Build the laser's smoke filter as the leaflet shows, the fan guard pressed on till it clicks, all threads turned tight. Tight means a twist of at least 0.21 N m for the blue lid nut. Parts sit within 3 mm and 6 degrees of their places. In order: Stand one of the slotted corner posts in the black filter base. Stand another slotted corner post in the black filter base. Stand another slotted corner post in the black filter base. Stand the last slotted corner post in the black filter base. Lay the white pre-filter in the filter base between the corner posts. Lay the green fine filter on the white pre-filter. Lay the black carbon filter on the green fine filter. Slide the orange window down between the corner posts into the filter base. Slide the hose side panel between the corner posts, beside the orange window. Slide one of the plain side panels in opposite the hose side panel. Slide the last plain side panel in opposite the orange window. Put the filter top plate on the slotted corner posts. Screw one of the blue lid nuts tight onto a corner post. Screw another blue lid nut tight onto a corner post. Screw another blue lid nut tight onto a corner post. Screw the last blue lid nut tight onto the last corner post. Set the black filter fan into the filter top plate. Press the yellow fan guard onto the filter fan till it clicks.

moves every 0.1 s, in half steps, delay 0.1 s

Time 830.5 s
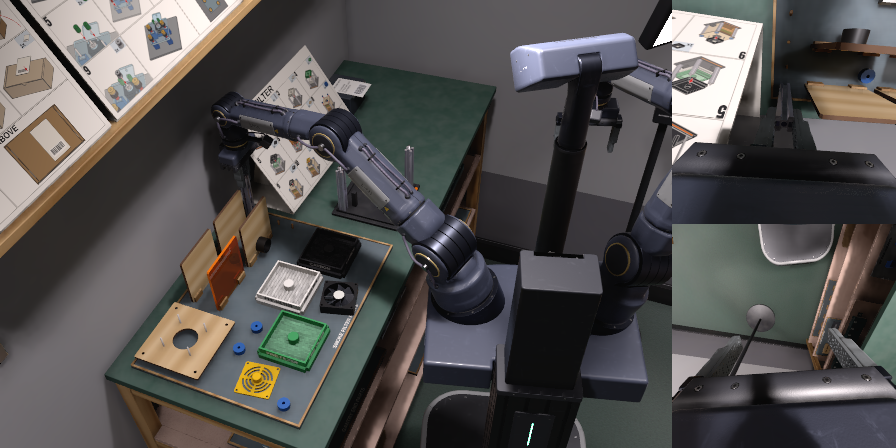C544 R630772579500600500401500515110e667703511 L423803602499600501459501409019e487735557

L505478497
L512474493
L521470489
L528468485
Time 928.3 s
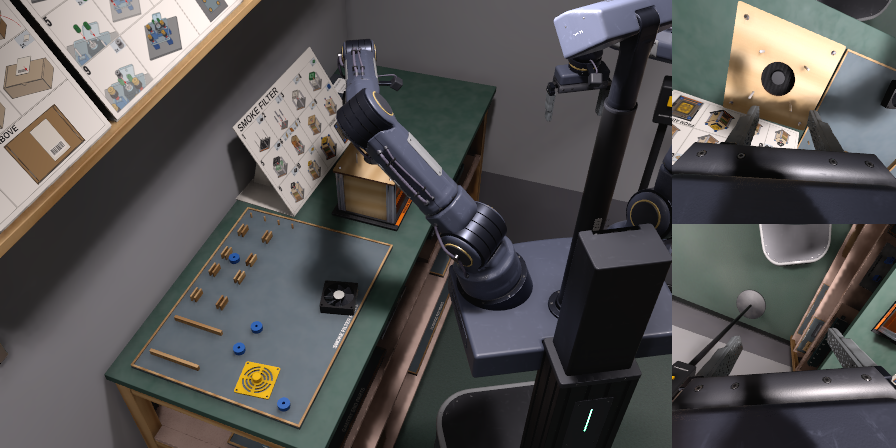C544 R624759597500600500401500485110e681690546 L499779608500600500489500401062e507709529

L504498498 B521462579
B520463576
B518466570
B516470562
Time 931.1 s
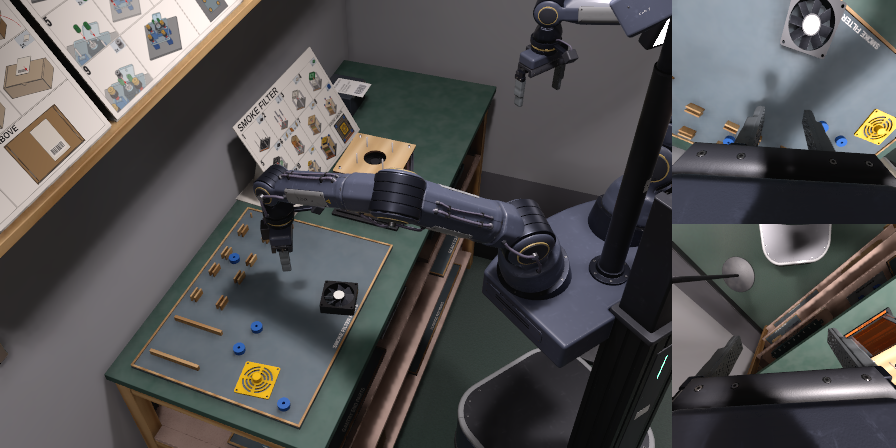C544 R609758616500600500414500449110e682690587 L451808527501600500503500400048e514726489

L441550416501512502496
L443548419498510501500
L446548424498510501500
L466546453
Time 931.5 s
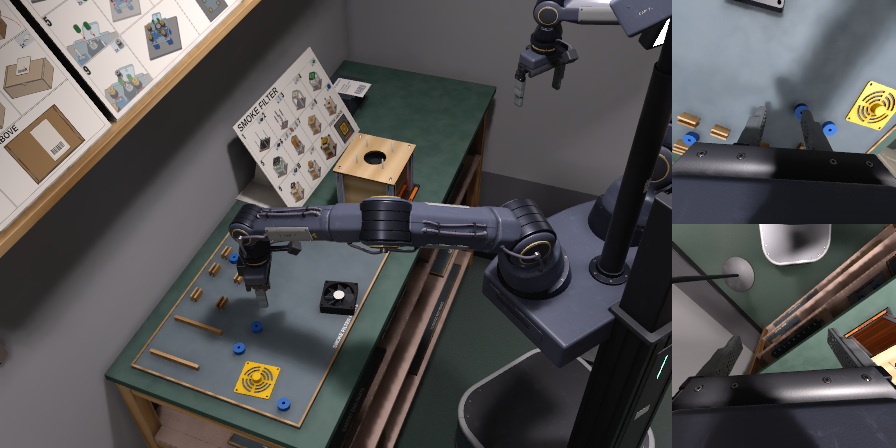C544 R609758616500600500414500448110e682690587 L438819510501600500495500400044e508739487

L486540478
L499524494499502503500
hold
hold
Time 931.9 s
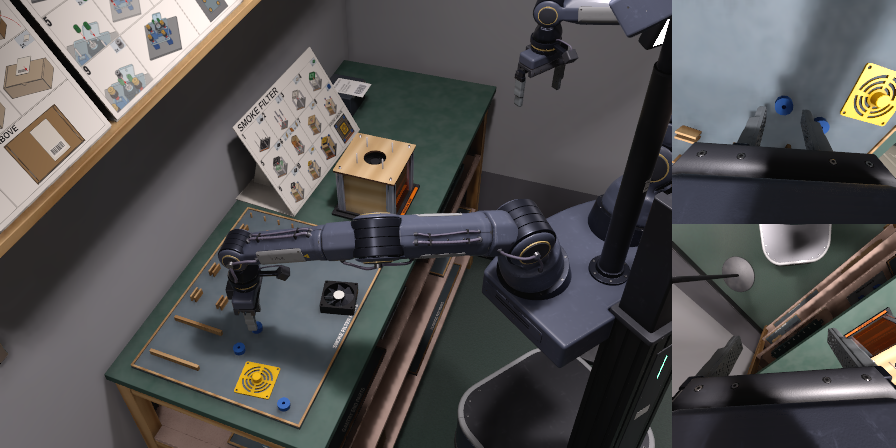C544 R609758616500600500414500449110e682690587 L434826505500600500492500400044e507744486

hold
L501516502500502500496
L501534502500504500500e492528498
L501540502
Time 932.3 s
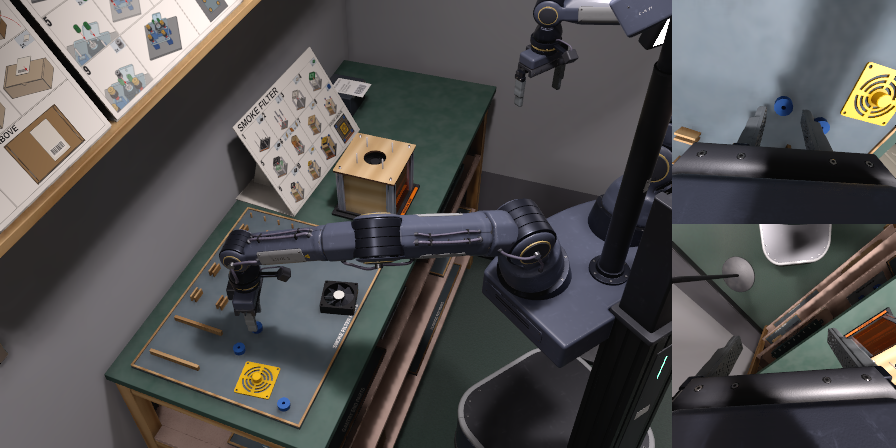C544 R610758616500600500414500449110e682690587 L434829505500600500491500400044e506746486

L502534499500502500500
L502518499
hold
hold
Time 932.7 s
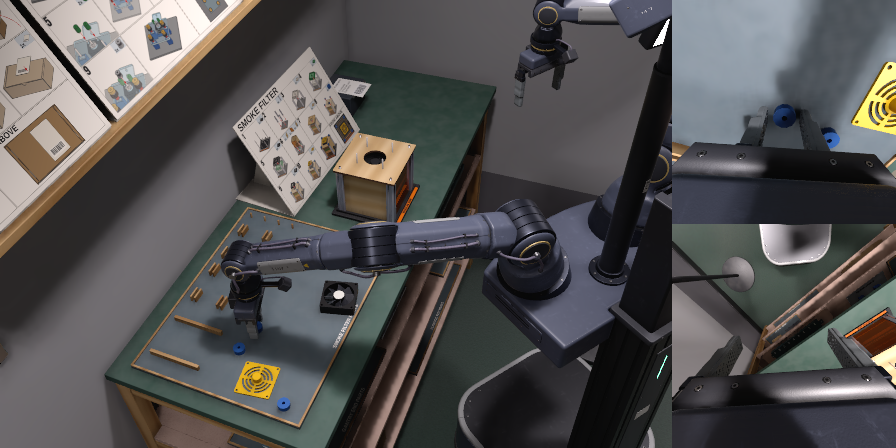C544 R609758616500600500414500448110e682690587 L434835506500600500490500401040e505749486

L504498500500500500460
hold
hold
L502498499
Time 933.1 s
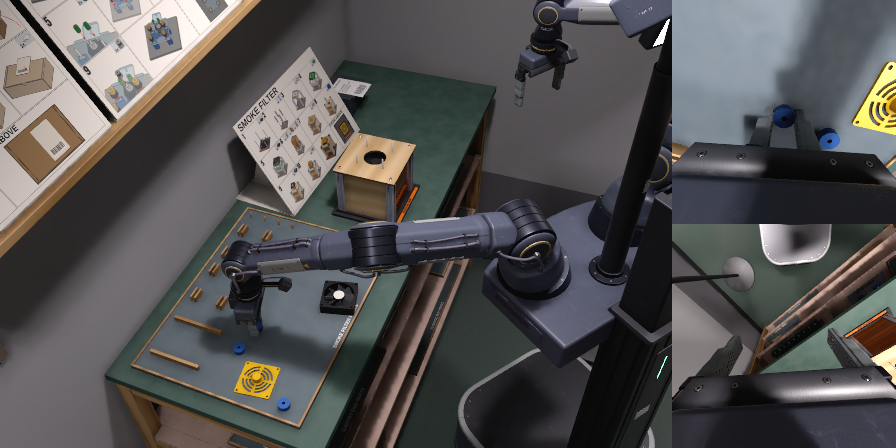C544 R609758616500600500414500449110e682690587 L434835506500600500490500401025e505749486

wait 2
L503474501
L507452505
L528444526
L551452550
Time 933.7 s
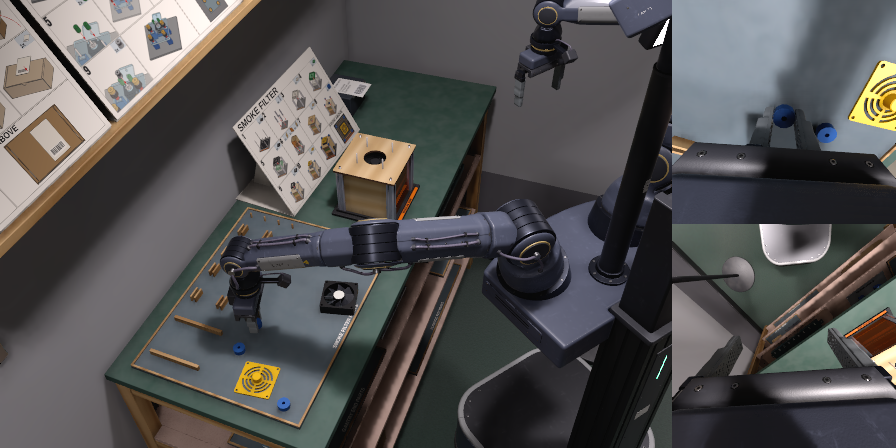C544 R609758616500600500414500449110e682690587 L435829507500600500490500401025e507743486

L568456568e528436497
L575462573502502499500e528440501
L576464575e527442508
L574464576e526446515
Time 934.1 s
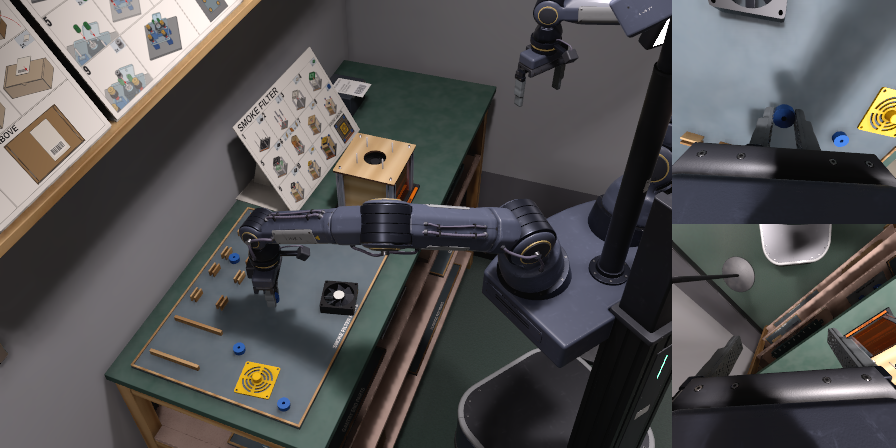C544 R610758616500600500414500449110e682690587 L448821520500600500489500401025e513730487

L574464576e524452519
L574464576500502500500e523456522
L574464576
L574464576
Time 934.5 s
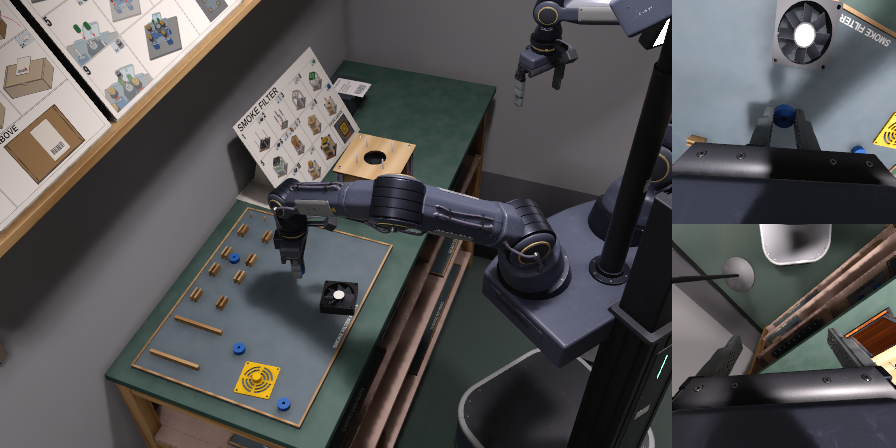C544 R609758616500600500414500449110e682690587 L464813536500600500488499401025e518719491

L574464574502502499500
L574464574
L573466572e513478525
L574466576e510482524
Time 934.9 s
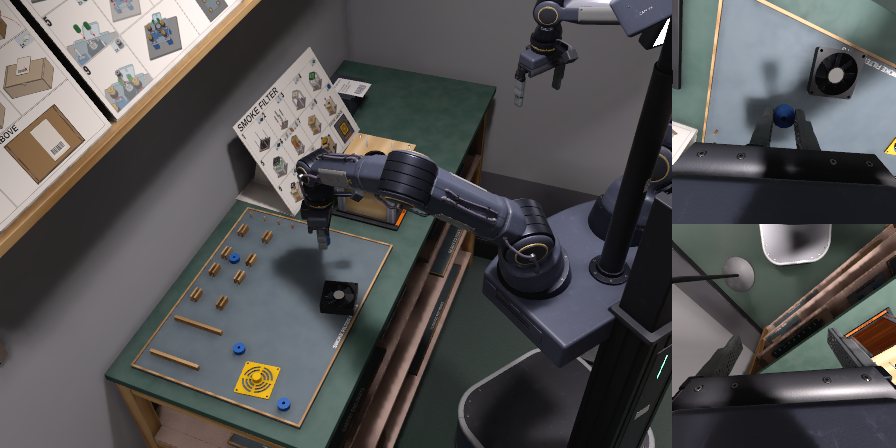C544 R609758616500600500414500449110e682690587 L479806552500600500487500401025e523713496

L574464574e508484528
L574464574499502498500e507486530
L574466574e504490534
L574466574500502500500e503492535
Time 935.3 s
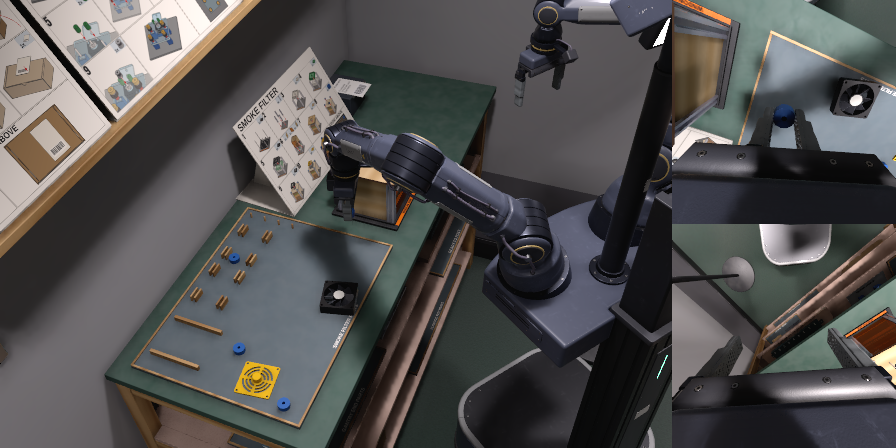C544 R610759616500600500414500449110e682690587 L495799568500600500486500401025e524709503

L573464572e501494536
L573466572e498498539
L573468572502502499500e497502545
L564474565e496504543
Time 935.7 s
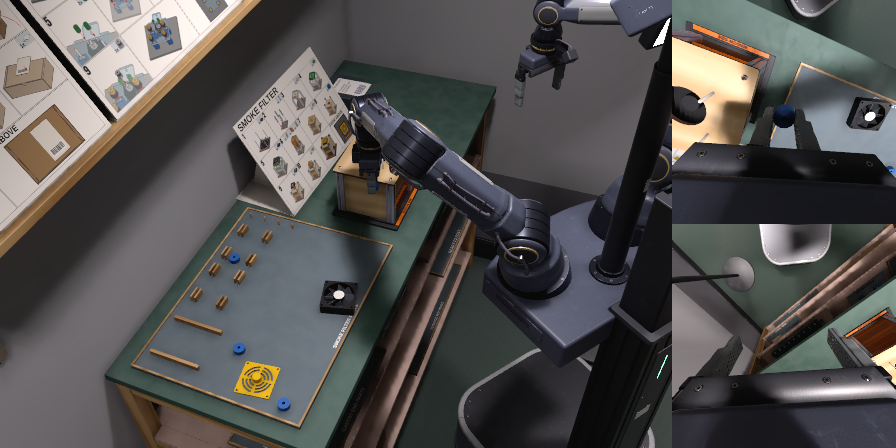C544 R610758616500600500414500449110e682690587 L510792583500600500486500401025e525709511

L543496543
L522518520
L507520505
hold
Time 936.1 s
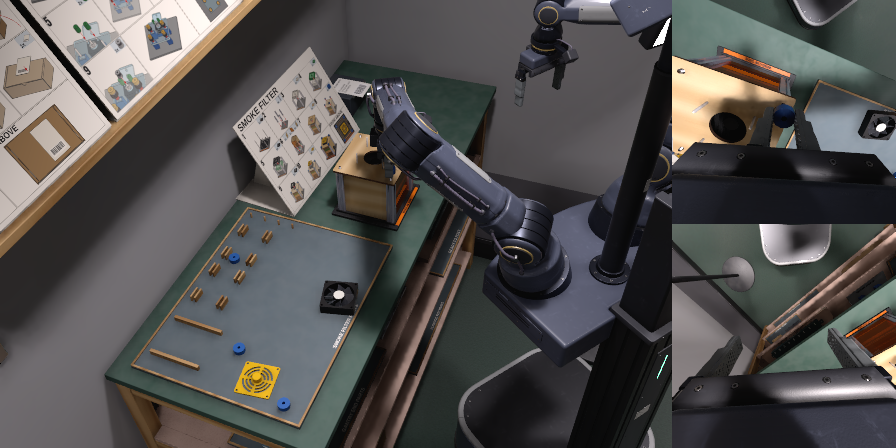C544 R610758616500600500414500448110e682690587 L518793591500600500485500401025e523710516

hold
hold
L504500498
L504506498
L501510497
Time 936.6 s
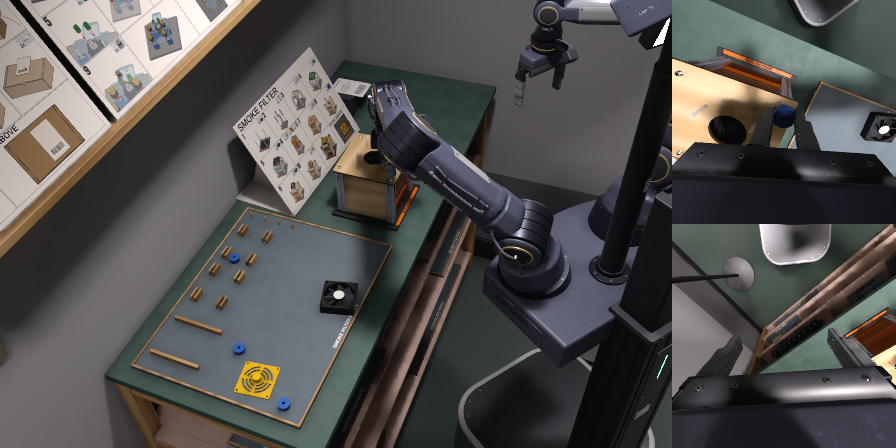C544 R610758616500600500414500449110e682690587 L518794591500600500485500401025e523710516

L501512497
L502510499
L504510498
hold
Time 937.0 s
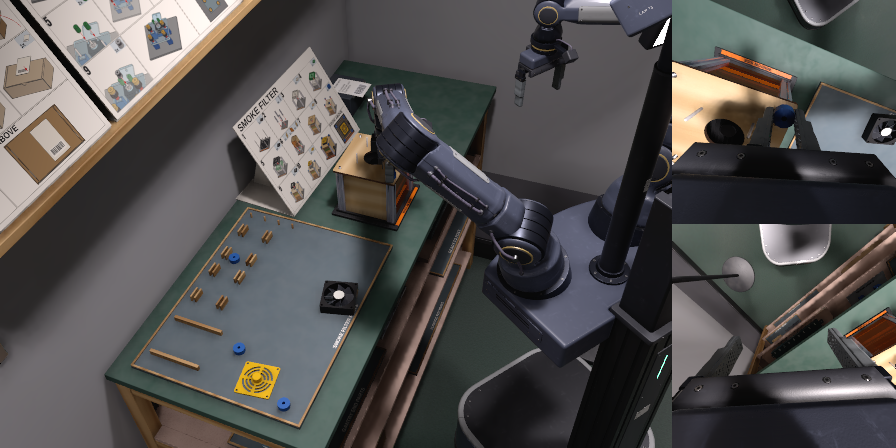C544 R610758616500600500414500449110e682690587 L518796591500600500485500401025e523711517

L502498499
hold
hold
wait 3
L504498498500542500500
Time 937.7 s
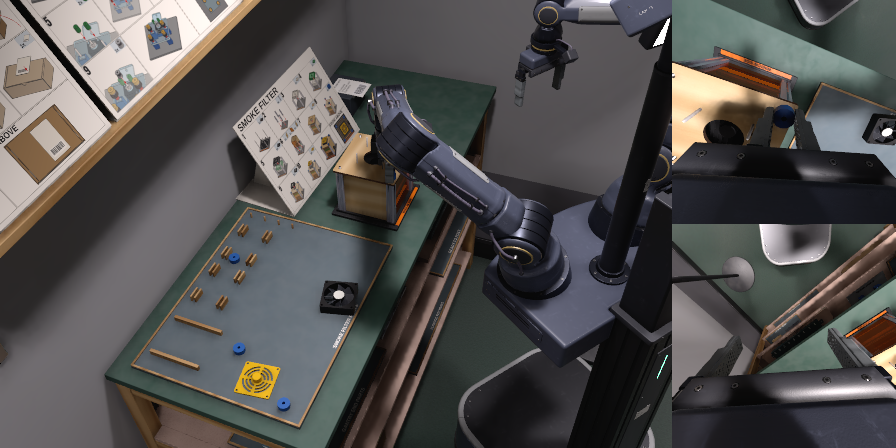C544 R610758616500600500414500449110e682690587 L518796591500600500485500401025e523711517

L504500498500586500500
L504500498500606500500e478524493
L504500498500606500500
L504500498500606500500
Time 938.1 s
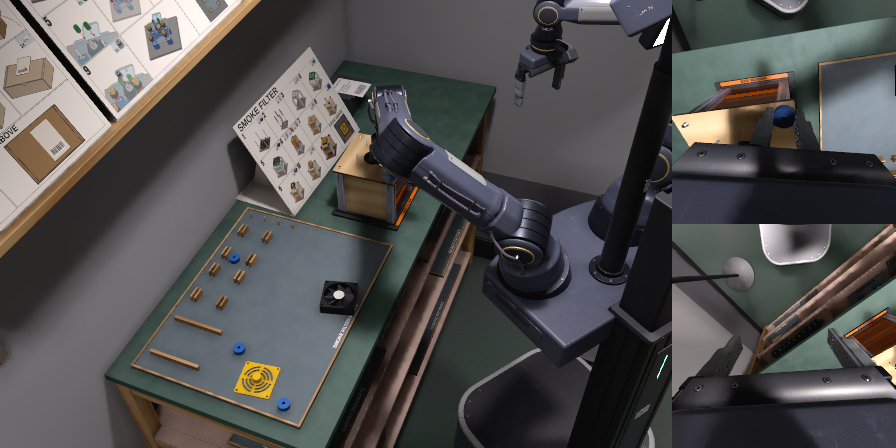C544 R610759616500600500414500449110e682690587 L518796591500600500426500432025e519715516

L504500498500608500500e478526496
L504500498500608500500
L503500496500610500500e477530494
L501500497500608500500
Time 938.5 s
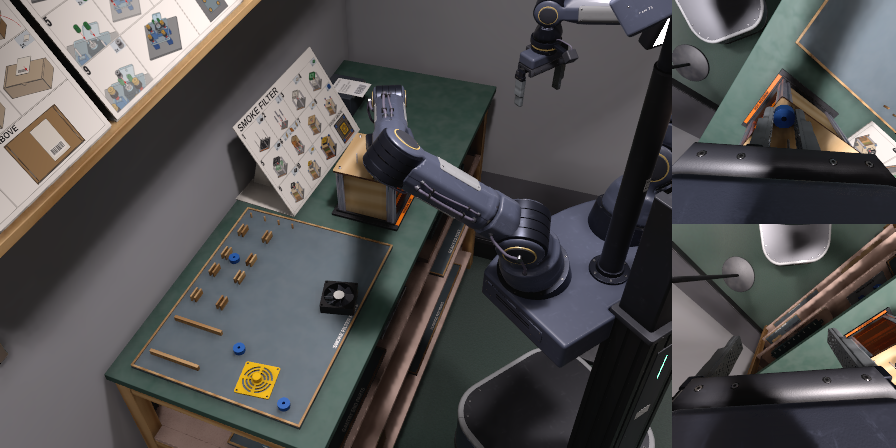C544 R610758616500600500414500449110e682690587 L518796591500600500400500505025e515720514

L501500497500606500500e478532496
L501500497500606500500
L501500497500606500500e480532497
L501500497500604500500
